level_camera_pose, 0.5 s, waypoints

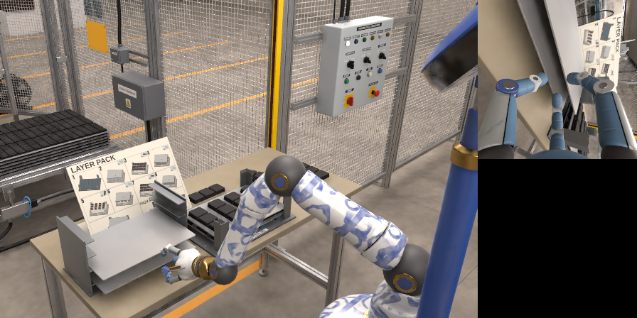R -198 886 1157, -67 38 64, 32 -63 71, 34, tips 0 -25 146, 22 13 147, -21 12 146. Base. Camera 1773, 1 43 90, 100 -1 0
R451722539433538564532437571034t500500500i500500500m500500500 B500500500

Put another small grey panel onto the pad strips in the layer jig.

R446723539432512572558450564034
